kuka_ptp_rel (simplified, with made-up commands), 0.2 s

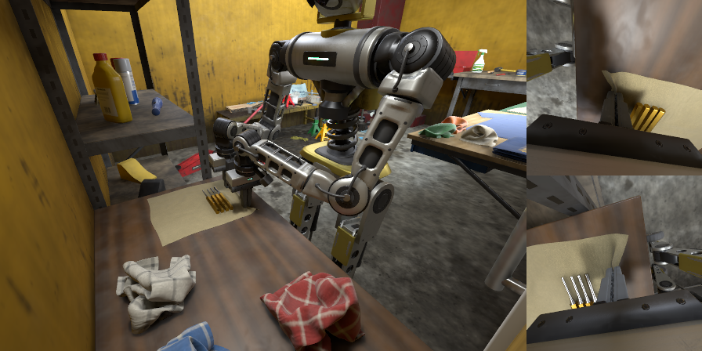R joints -3 22 -20 123 16 -113 -60, 297 -217 834, 0 -10 -99, -100 3 -1, 2. L joints 24 1 -61 97 26 -100 -25, 302 -74 834, 0 -14 -99, 100 -3 1, 2. Torso joints 484. Base. Camera 590 516 1269, -46 -76 -46, -85 52 -2

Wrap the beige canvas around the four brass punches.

R: PTP_REL {A1 0.32, A2 0.13, A3 0.23, A4 0.79, A5 0.19, A6 -0.54, A7 0.03}
R: GRIP(3.6)
L: PTP_REL {A1 0.01, A2 0.12, A3 -0.24, A4 1.12, A5 -0.87, A6 -0.33, A7 0.85}
L: GRIP(5.0)
